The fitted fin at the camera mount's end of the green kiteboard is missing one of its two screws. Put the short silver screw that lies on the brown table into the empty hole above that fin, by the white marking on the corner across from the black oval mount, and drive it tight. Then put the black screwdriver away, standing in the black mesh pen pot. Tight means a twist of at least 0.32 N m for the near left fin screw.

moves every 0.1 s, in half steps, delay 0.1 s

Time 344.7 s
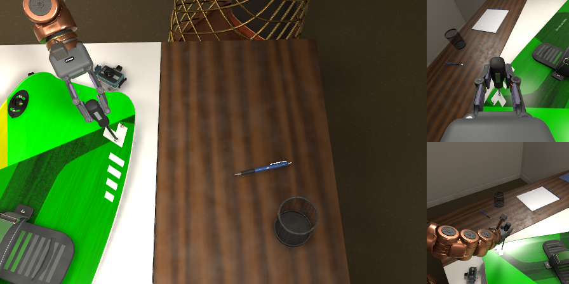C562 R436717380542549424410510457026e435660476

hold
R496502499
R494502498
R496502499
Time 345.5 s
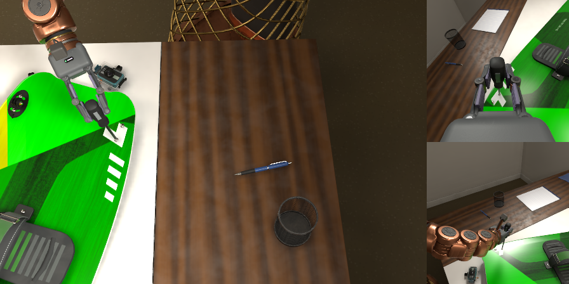C562 R436718380542549424410510457026e434660476

hold
hold
R496502499
R493502500
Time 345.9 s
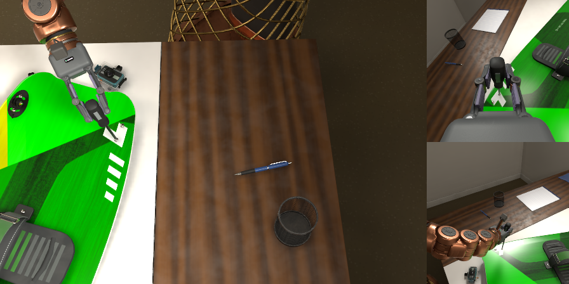C562 R436717380542549424410510457026e435660476

R494502501
R500500500
hold
hold
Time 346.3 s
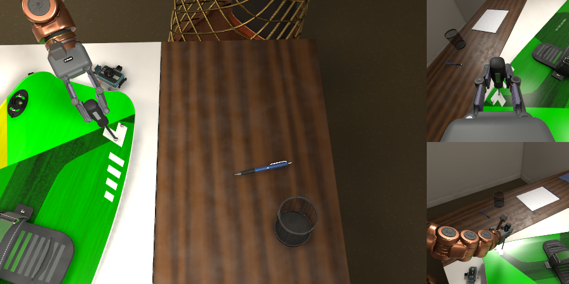C562 R436717380542549424410510457026e434661476

hold
hold
R501502498500516503500
R501504498501532506500
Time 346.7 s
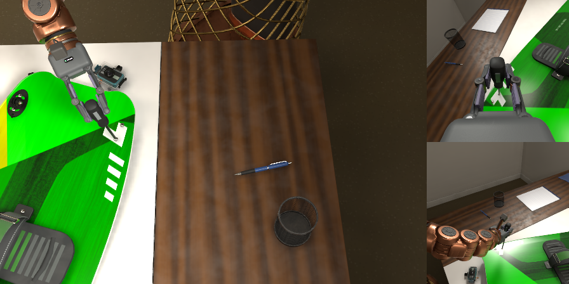C562 R436718380541549423410510458026e434660476

R504502498501540508500
R502504497502540507500
R501498498504540505500
R502502501504540505500
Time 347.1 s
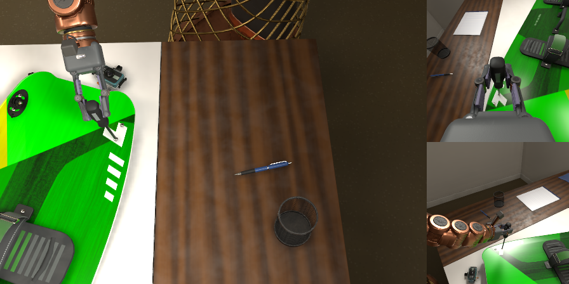C562 R436718380517551416401506484026e443654480

R502498501504542505500
R502502501504542505500
R500502500504542505500
R502502501502542504500
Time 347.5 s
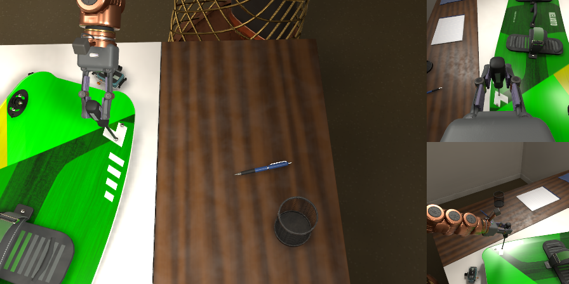C562 R436717380490552415401502513026e451652483

R502504501502544504500
R502506501504544505500
R500504503504546505500
R500504503502544504500
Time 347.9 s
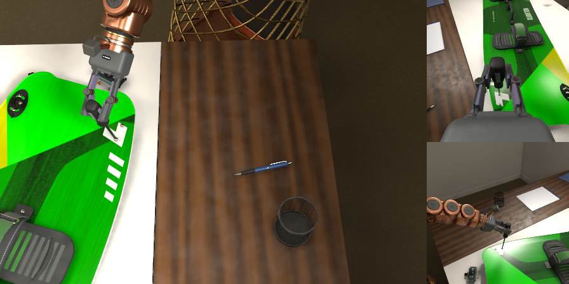C562 R436718380465553423408498540026e458658484

R500502500502544504500
R498502499502544504500
R500502500501542506500
R499504502501542506500
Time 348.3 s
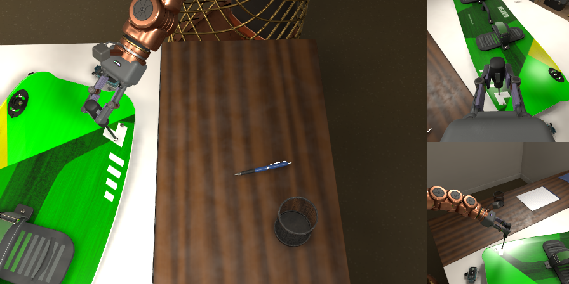C562 R436718380442552437424494565026e472660476

R499500502501542506500e584498431
R502500501502544507500
R499502502502542507500
R502500501501538506500
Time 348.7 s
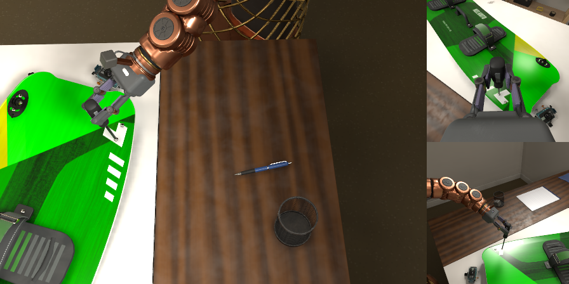C562 R436718380425550458447491584026e490661463

R504494501500526503500e550518457
R504490501500508503500
R500490500498486499500
R497490500498470496500
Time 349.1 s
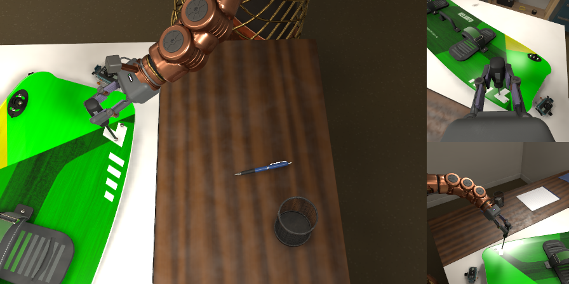C562 R437717380418548468458489590026e500665454

R497498500499462492500
R500498500499458492500
R498500499499458492500
R497500500499458492500
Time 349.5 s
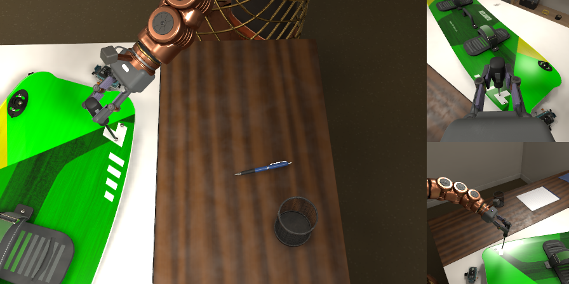C562 R437716380431550447436492576026e486658465

R497498500499458492500
R498500503499458492500
R497500500498458493500
R498498499498458493500
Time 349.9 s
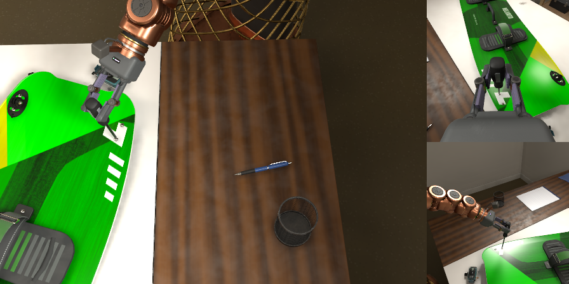C562 R437716380452553430416496555026e470655476

R497498500498458493500
R496498499498458493500
R496498499498456493500
R497498500498456493500
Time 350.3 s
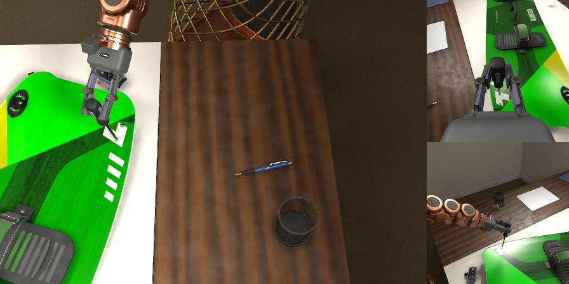C562 R437716380475553419404500529026e458653483

R496498502498458493500e460490500
R498502503498458493500
R495502504498458493500e449512494
R494496501495458494500
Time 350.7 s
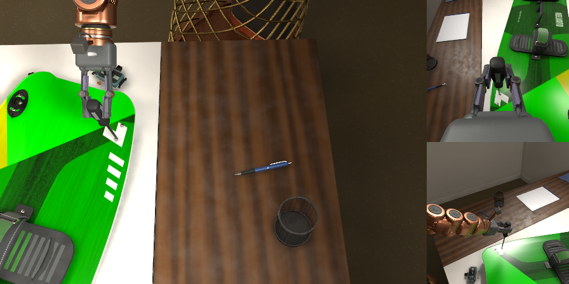C562 R437716380502553415400504500026e451650482

R497498500495458494500
R497500500496458495500
R497500500496458495500
R499506502498460493500
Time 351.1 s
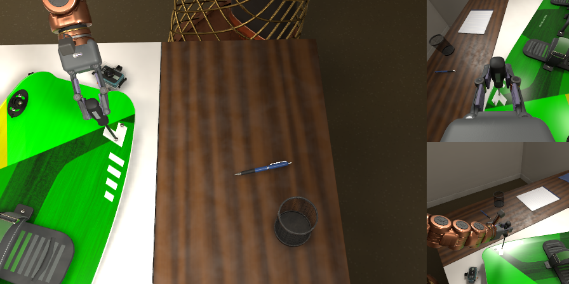C562 R437716380528552419405507471026e442654480

R499508502496474495500
R499508502
hold
hold
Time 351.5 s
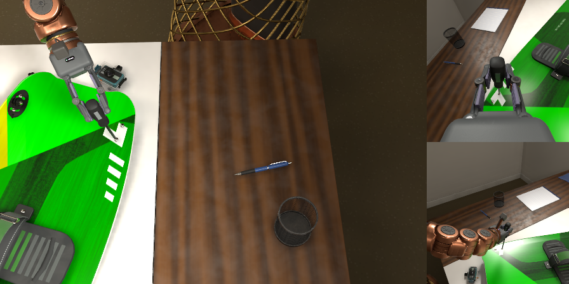C562 R436717380541550424410509457026e435660476

hold
hold
hold
R502502497
R505502496
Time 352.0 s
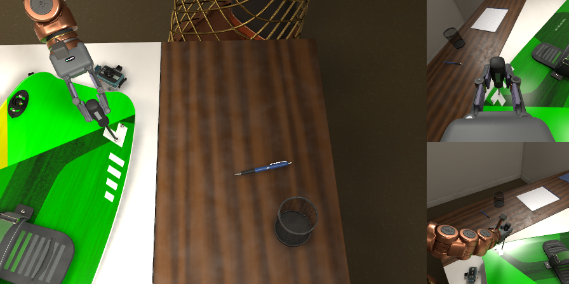C562 R436717380541550424410509457026e435660477

R504502498
R500500500
hold
hold
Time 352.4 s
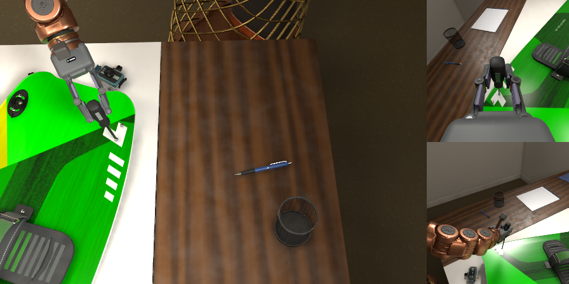C562 R437718380541550424410509457026e435660476

R500502500500516500500
R500502500500532503500
R502502501501540506500
R501502498504540505500
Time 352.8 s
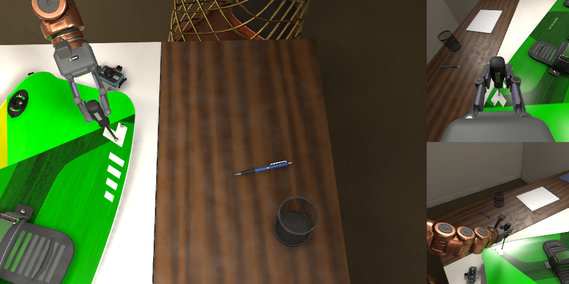C562 R437718380532550419406508467026e438657479

R501500498504540505500
R500502500504540505500
R498498499502542504500
R498502499502542504500
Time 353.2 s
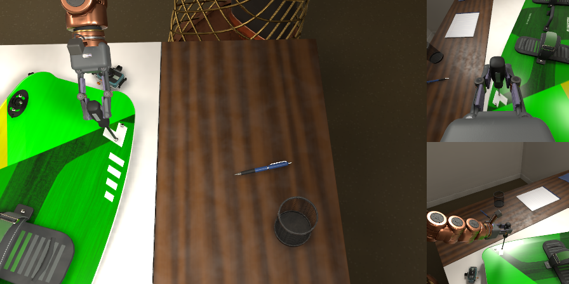C562 R437718380506551414400504495026e447653483

R500502500502542504500
R499502502502542504500
R502504501502542504500
R500504500502542504500
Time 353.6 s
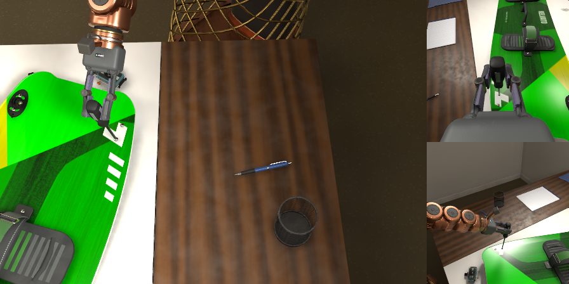C562 R437718380480552417403500523026e454655485

R500504500502544504500
R500504500502544504500
R500502500504542505500
R497502500502542504500
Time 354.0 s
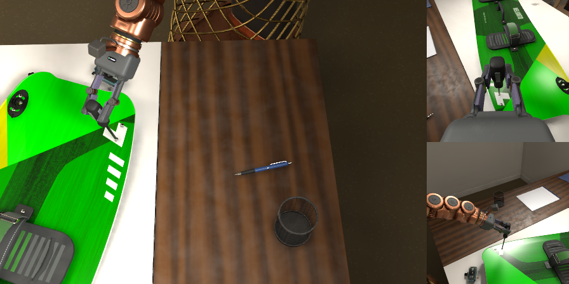C562 R437718380455552427414496550026e465659481

R499504502502544504500
R499504502501544506500e585500434
R499500502501542506500
R499502502501542506500
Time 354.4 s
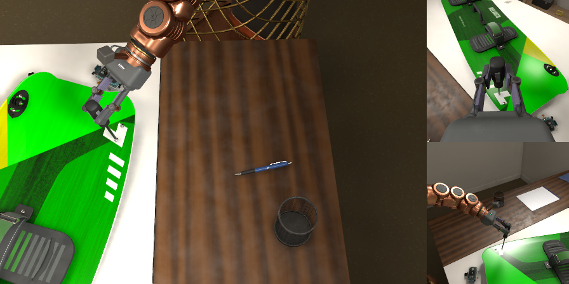C562 R436718380435551444432493573026e481659470

R502500501502542507500
R502500501501540506500
R504494501502526504500e552518457
R503490500502508501500
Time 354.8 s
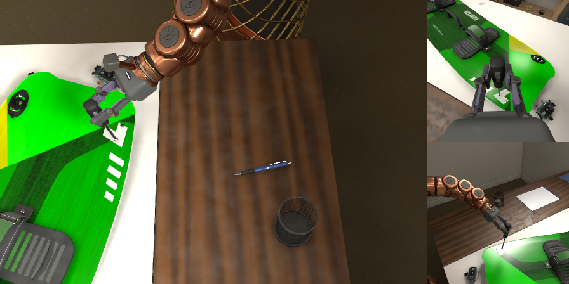C562 R436718380420549466456490589026e498665457

R500490500500486497500
R499490502498470496500
R497496500498460493500
R498498499499458492500
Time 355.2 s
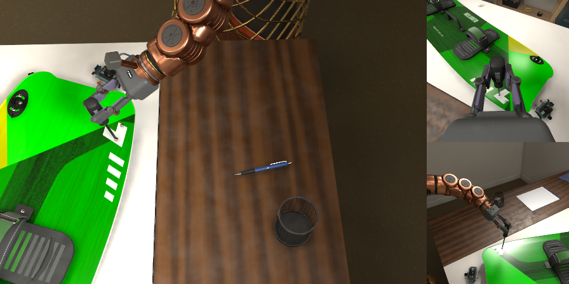C562 R437716380422548461451490586026e495661459

R498500499499458492500
R500500500499458492500
R497498500499458492500
R496500502499458492500
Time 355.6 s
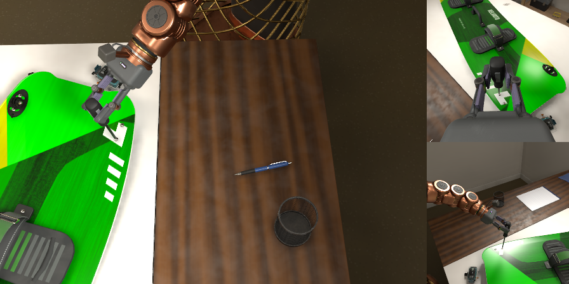C562 R437716380438551440428493569026e478656471

R497500500498458493500
R500498500498458493500
R499498502498458493500
R494498501498458493500
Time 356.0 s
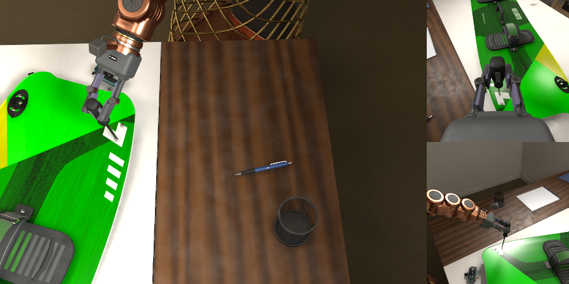C562 R437716380460553425411497545026e464655481

R496498499498456493500
R497498500498456493500
R496498502498458493500e454492501
R499502502496458492500e450506500
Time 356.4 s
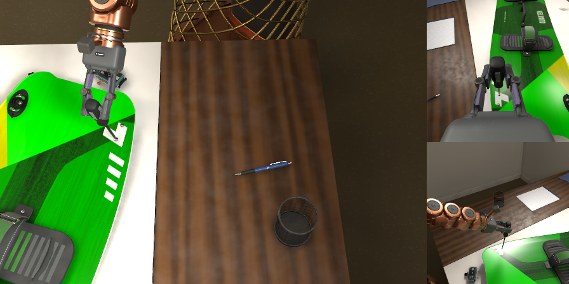C562 R437716380485553416402501518026e455650483

R496504502498456493500
R494496501495456494500
R497498500498458493500
R497502500496458492500
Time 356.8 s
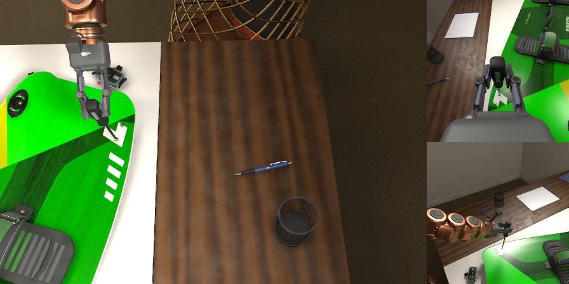C562 R437716380512552416401505489026e446652482

R497498500495458494500
R498504503495462494500
R500506503498476496500
R499508502498490499500
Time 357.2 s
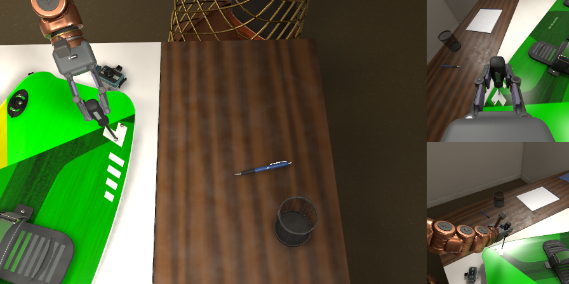C562 R437717380538550422408509461026e437659478

hold
hold
hold
hold
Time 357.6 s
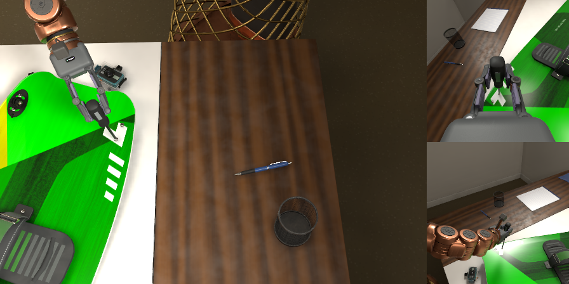C562 R436718380541549424410509457027e435661477

R501502498500516503500
R501502498502532504500
R503502500502538507500
R501502498504540505500
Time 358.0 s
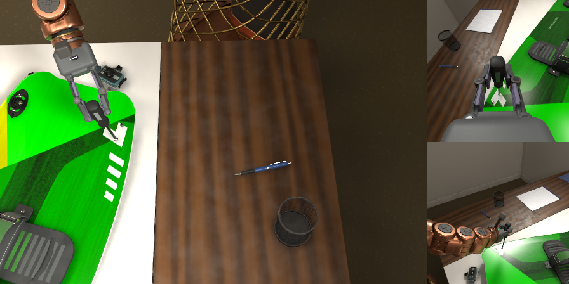C562 R437718380532550420406508467027e438658479

R503502500504540505500
R502502501502540504500
R500500500502542504500
R500502500504542505500
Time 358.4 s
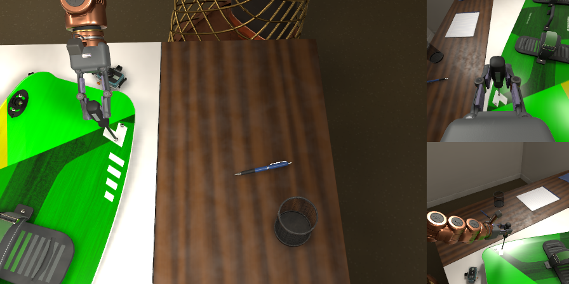C562 R437718380507552415400504495027e447653483

R501500498504542505500
R500500500502542504500
R502504501502542504500
R502504501502542504500
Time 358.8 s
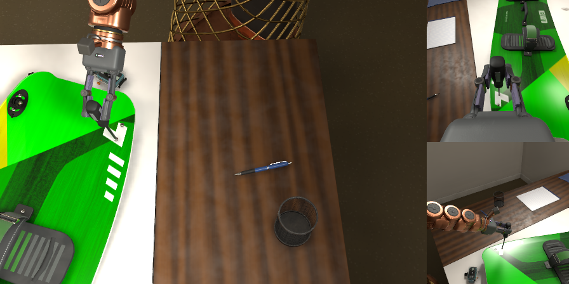C562 R436718380480553417403500523027e455654484

R502502501504544505500
R500504500502544504500
R500504500502542504500
R500504500502542504500
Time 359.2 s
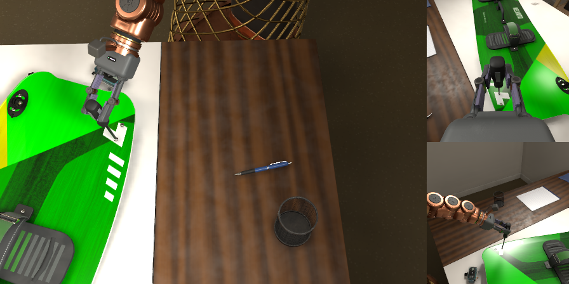C562 R436718380455552427414496550027e465658480

R500502500501542506500
R500500500501544506500e586504435
R502502501501542506500
R500502500502542507500
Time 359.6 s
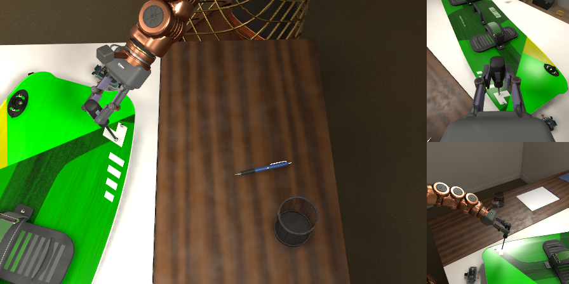C562 R436718380435551444432493573027e481659469

R500502503501542506500
R502500501501540506500
R504494501502526504500
R506490499502508501500
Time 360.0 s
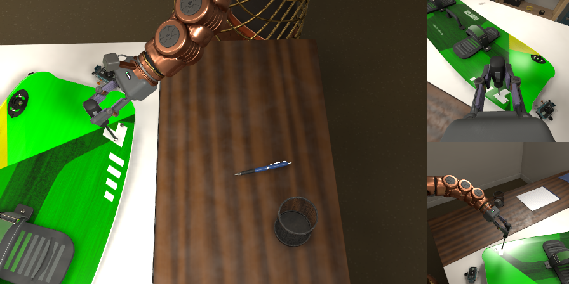C562 R436718381420549466456490589027e498664457

R502488501500486497500
R499494502498470496500
R497498500498460493500
R500500500499458492500
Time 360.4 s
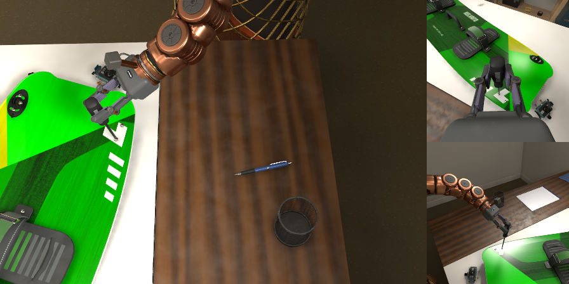C562 R437716381422549461451490586027e495662459

R498498499499458492500
R498498499499458492500
R497498500498458493500
R497500500498458493500
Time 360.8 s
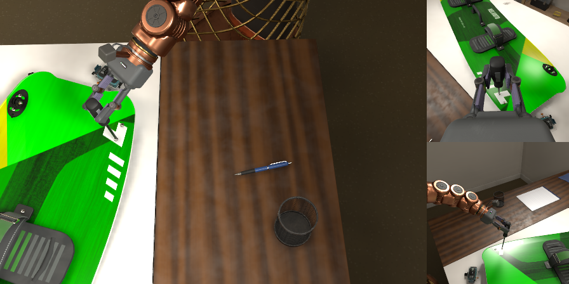C562 R437716380439551440428493569026e478657472

R498498499498458493500
R496498502498458493500
R498500503498458493500
R497500500498458493500
